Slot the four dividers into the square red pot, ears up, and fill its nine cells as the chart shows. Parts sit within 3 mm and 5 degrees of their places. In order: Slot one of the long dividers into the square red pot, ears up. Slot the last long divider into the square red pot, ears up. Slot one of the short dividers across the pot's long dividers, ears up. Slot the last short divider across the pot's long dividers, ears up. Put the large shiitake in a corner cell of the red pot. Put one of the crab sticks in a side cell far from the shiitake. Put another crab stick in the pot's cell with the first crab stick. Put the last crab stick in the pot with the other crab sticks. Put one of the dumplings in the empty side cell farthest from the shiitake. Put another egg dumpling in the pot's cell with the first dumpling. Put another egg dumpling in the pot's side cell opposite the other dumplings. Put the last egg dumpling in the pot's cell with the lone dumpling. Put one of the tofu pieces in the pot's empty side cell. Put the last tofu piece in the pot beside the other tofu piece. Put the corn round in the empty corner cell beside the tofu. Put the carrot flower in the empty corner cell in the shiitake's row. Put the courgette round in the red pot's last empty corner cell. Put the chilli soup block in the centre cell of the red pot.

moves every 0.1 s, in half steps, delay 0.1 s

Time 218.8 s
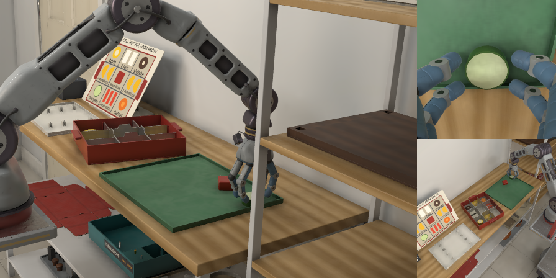C518 R533653612500600500583500556052t519466647i518534646m482534646r482466646e459535593

hold
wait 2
Rt500502500i500498500m500498500r500501500
Rt500505500i500495500m500495500r500505500
Rt500508500i500492500m500492500r500508500
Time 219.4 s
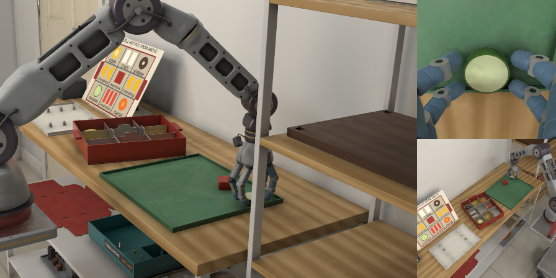C518 R533653612500600500583500556048t519468647i518533646m482532646r482467646e459535593

Rt500505500i500495500m500495500r500510500
Rt500505500i500495500m500495500r500505500
Rt500501500i500495500m500499500r500501500
Rt500501499i500497499m500497499r500502499
Ri500498499
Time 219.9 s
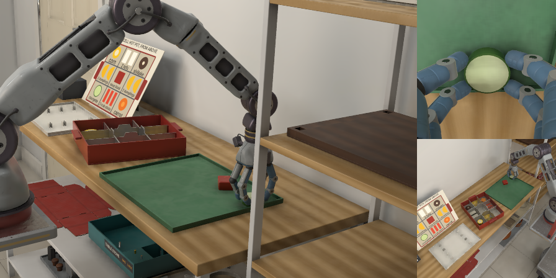C518 R533653612500600500583500556038t519473647i518527647m482528647r482473647e459535593

hold
Rt500502500m500499500
Rr500502500
hold
Rm500498500
hold
R500498500
R500488500
R500474500
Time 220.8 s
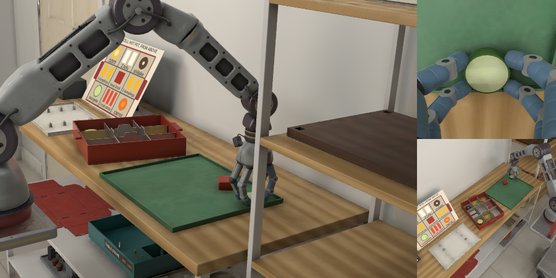C518 R533653612500600500583500556038t519473646i518527646m482528647r482473646e459535593

R500448500
R495428505
R471428522
R443446542
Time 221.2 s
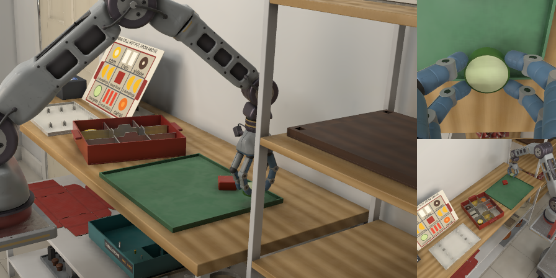C518 R533642613500600500583500556038t519473646i518527646m482528647r482473647e453529592

R418470556
R409488563
R404500568
R404500568500498500500
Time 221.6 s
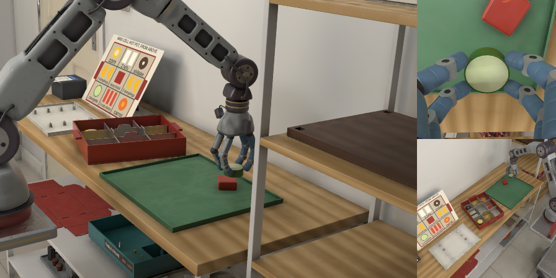C518 R516637624500600500583500556038t519473646i518527646m482528647r482473647e442520597

R402500569
R404500566
R404500568
R404500568
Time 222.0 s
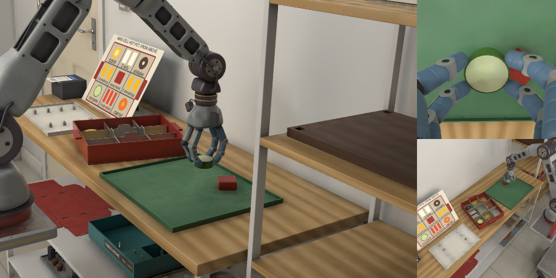C518 R499637637500600500583500556038t519473646i518527646m482528647r482473647e433516601

R404500568
R404500566
R404500566501498502500
R404498566
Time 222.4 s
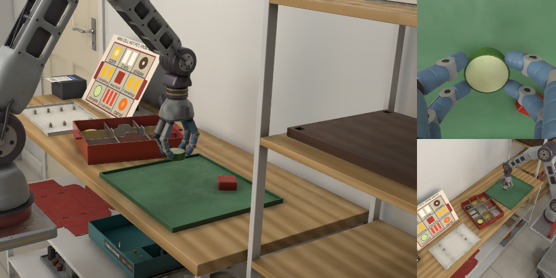C518 R480637650500600500583500556038t519473646i518527646m482528647r482473647e423512606

R404500568
R404500568
R404500568
R404498568
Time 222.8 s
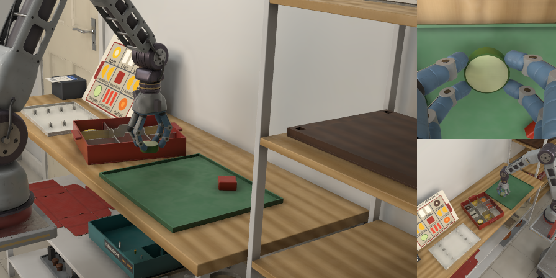C518 R460637664500600500582500557038t519473646i518527646m482528647r482473647e414511611

R404500568500498500500
R406500568
R407500565
R415500561
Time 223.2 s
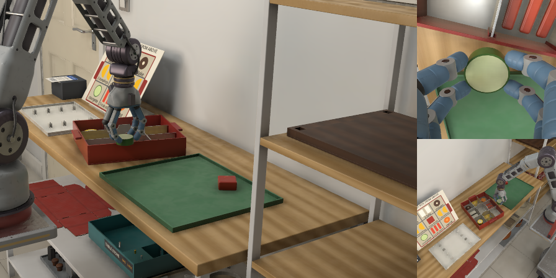C518 R438637680501600499582500558038t519473646i518527646m482528647r482473647e404511619

R433500546
R458500529
R475500517
R483500513
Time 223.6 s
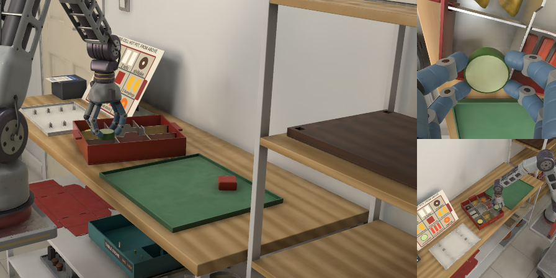C518 R427637688501600499582500558038t519473646i518527646m482528647r482473647e400512622

Ri500499500
R497500503502498501500
hold
R500500500500500500500i500498500
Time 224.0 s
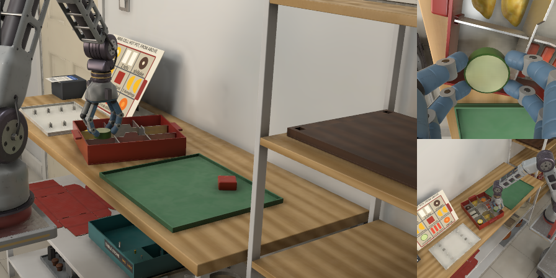C518 R424637689500600500581500558038t519473646i518528646m482528647r482474647e400512623

hold
hold
hold
R500514500
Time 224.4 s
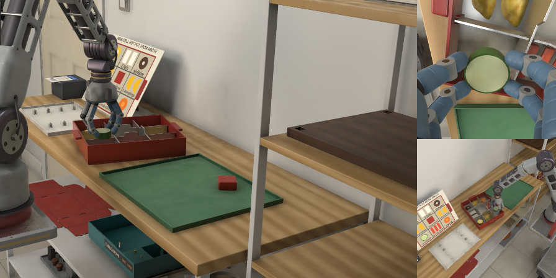C518 R424637689500600500581500558038t519474646i518528647m482528647r482474647e400512623

R499530498
R499540498
R499538498
R500534500
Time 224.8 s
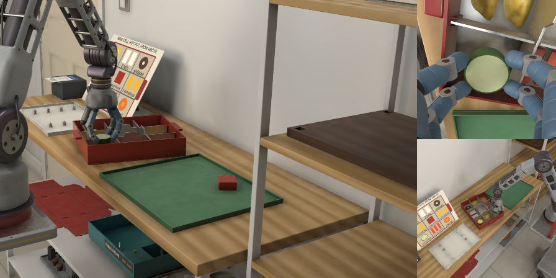C518 R424644689500600500581500558038t519474646i518528647m482528647r482474647e401514626

R500524500
R500512500
Rt500501500
hold
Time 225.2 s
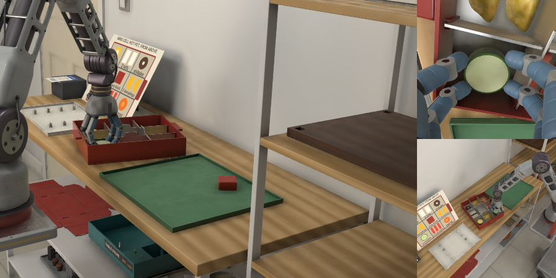C518 R424647689500600500581500558038t519473646i518528647m482528647r482474647e402516628

hold
Rt500501500i500499500m500499500r500501500
Rt500500499i500501500m500500501r500501500
Rt500499500m500501500r500499500
Ri500501500
Rt500498500i500501500m500501499r500498500
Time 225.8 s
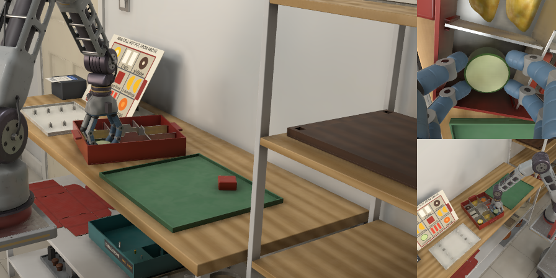C518 R424647689500600500581500558040t519473646i518529647m482529647r482473647e402516628

Ri500502500m500502500r500498500
Rt500498500r500497500
Rm500501500r500498500
R500492500
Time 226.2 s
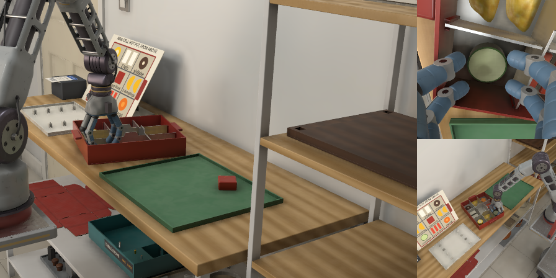C518 R424647689500600500581500558044t519470646i518530647m482530647r482470647e402515628

R500476500
R500462500
R501460502
R500470500
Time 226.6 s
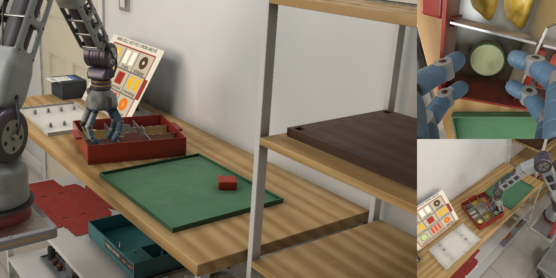C518 R424641689500600500581500558044t519470647i518530647m482530647r482470647e400513625

hold
hold
hold
hold
R511500495501496502500t500498500i500501500m500502500r500498500
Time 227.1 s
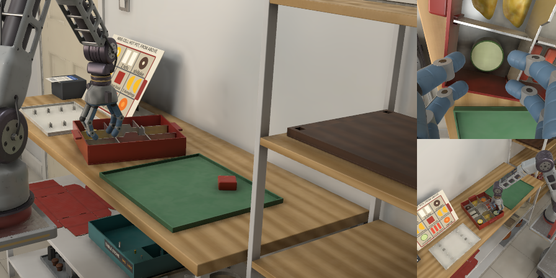C518 R424639689500600500581500558044t519470647i518530647m482530647r482470647e400513624

R528500487501492502500t500495500i500505500m500505500r500495500
R552500470503484503500t500492500i500507500m500508500r500492500
R573498456503478505500m500506500r500494500
R592498447504472507500i500504500
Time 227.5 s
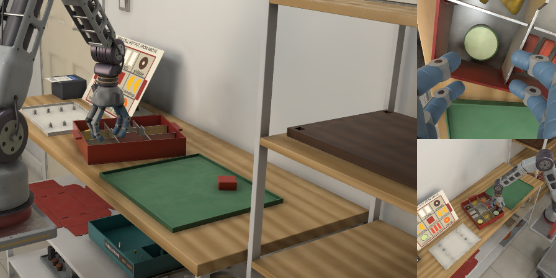C518 R431639685498600501577501564055t519464647i518535647m482536647r482464647e403512622

R599500445504470509500
R601500443504468509500
R603500442504468507500
R603498442504468507500
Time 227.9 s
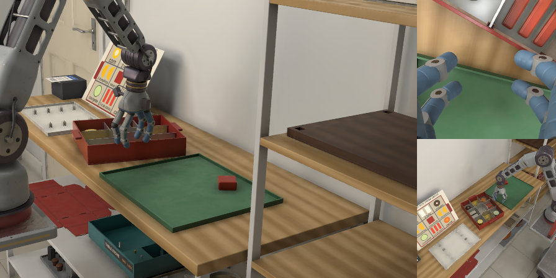C518 R451639674491600503561503579060t519462646i518538647m482538647r482463647e413513617

R603500442504468507500
R600500441502468508500
R601500443502468508500
R603500442504470507500
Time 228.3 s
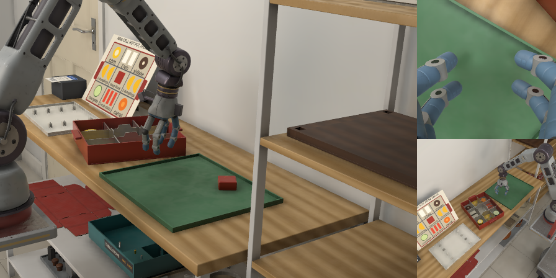C518 R474639661484599503539503592060t519462646i518538647m482538647r482463647e428517612

R603500442504470507500
R603500442504468507500
R601500443504468507500
R601500443504468507500
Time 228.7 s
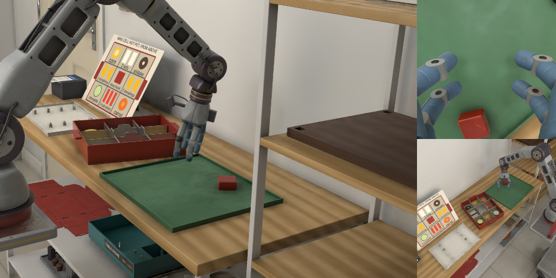C518 R492639650479598503521502598060t519462646i518538647m482538647r482462647e438522609

R598500446502470508500
R583500454502476506500
R561500466501482504500
R538500478501488502500
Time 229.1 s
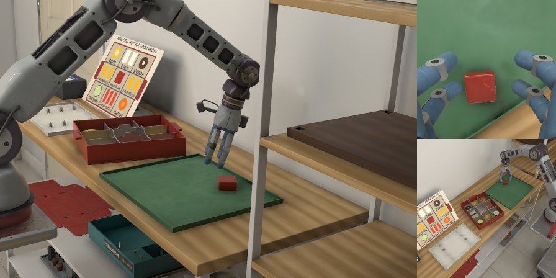C518 R510638640473596500502500600060t519462646i518538647m482538647r482462647e451531605

R524500488501492502500
hold
R504500499
hold
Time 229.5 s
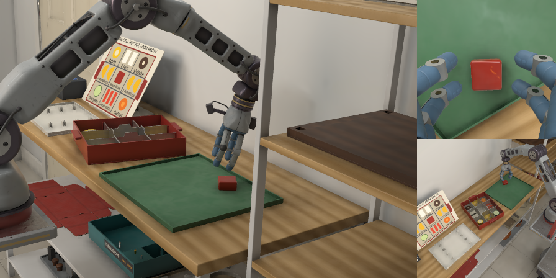C518 R514638638472596499497500600060t519462646i518538647m482538647r482462647e455534604

hold
R500522500
R500544500
R500552500
R498542499
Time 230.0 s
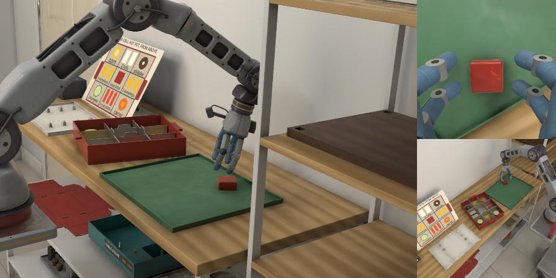C518 R514644637472596499497500600060t519462646i518538647m482538647r482462647e457537605

R499534498
R500530500
R500520500
hold
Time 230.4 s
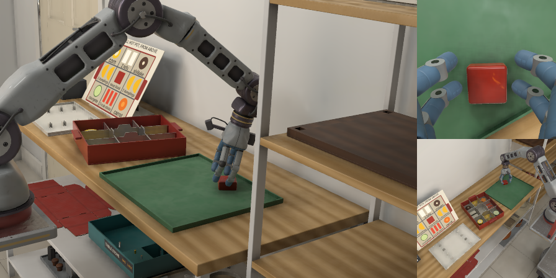C518 R514651637472596499497500600060t519462646i518538647m482538647r482462647e459540606

hold
hold
R500498500500498500500t500504500i500496500m500496500r500504500
R500498500500496500500t500505500i500495500m500495500r500505500
Rt500505500i500495500m500495500r500505500
